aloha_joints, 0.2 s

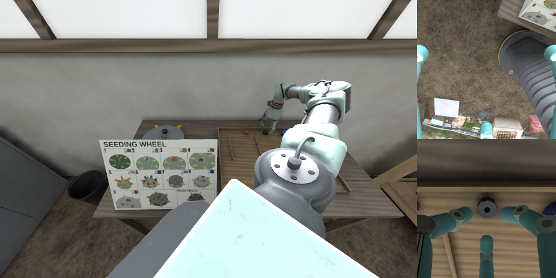R joints 78 95 -108 56 -94 78 -75, 208 -782 883, 0 0 -100, -98 -18 0, 39, tips 0 -28 147, 24 14 147, -24 14 146. L joints 117 35 -92 90 -114 129 -79, 496 189 1209, 0 0 -100, 0 -100 0, 142, tips 0 82 147, 71 -41 147, -71 -41 147. Torso joints 408. Base. Head -50 46. Camera 76 -64 1444, 44 -53 -72, -77 -64 0
[2.039, 0.613, -1.613, 1.573, -1.989, 2.247, -1.381, 1.00, 0.000, 0.082, 0.147, 0.071, -0.041, 0.147, -0.071, -0.041, 0.147, 1.357, 1.656, -1.878, 0.978, -1.633, 1.363, -1.316, 0.28, 0.000, -0.028, 0.147, 0.024, 0.014, 0.147, -0.024, 0.014, 0.146, 0.408, 0.000, 0.000, 0.000, -0.873, 0.802]

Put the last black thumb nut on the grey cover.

[2.039, 0.612, -1.613, 1.571, -1.989, 2.247, -1.382, 1.00, 0.000, 0.082, 0.147, 0.071, -0.041, 0.147, -0.071, -0.041, 0.147, 1.326, 1.615, -1.940, 0.921, -1.524, 1.297, -1.329, 0.28, 0.000, -0.028, 0.147, 0.024, 0.014, 0.147, -0.024, 0.014, 0.146, 0.408, 0.000, 0.000, 0.000, -0.873, 0.802]
